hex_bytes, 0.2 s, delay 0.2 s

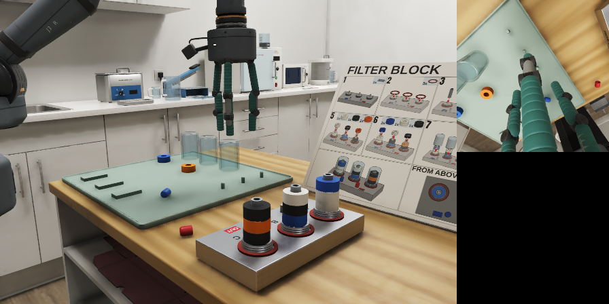R 10 127 812, 1 100 -1, 73 -1 -68, 66. Base. Camera 267, 0 22 98, 100 2 0

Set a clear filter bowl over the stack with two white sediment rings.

9B26867FC8068027097B1800800800
